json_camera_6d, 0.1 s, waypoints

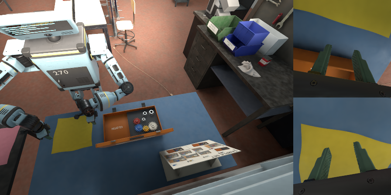R -692 268 936, -6 58 81, -61 -66 43, 44. L -404 178 1019, -5 58 82, -25 -80 55, 40. Base. Camera 1041, 5 -58 -81
{"right": {"position": [-0.692, 0.268, 0.936], "rotation": [-0.789, 0.469, -0.397, -0.612, -0.662, 0.433], "gripper": 0.044}, "left": {"position": [-0.404, 0.178, 1.019], "rotation": [-0.968, 0.171, -0.185, -0.246, -0.800, 0.548], "gripper": 0.040}, "base": [0.000, 0.000, 0.000]}

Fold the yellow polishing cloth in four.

{"right": {"position": [-0.686, 0.261, 0.948], "rotation": [-0.908, 0.304, -0.287, -0.414, -0.754, 0.510], "gripper": 0.041}, "left": {"position": [-0.442, 0.198, 1.013], "rotation": [-0.964, 0.178, -0.196, -0.258, -0.795, 0.549], "gripper": 0.040}, "base": [0.000, 0.001, 0.001]}
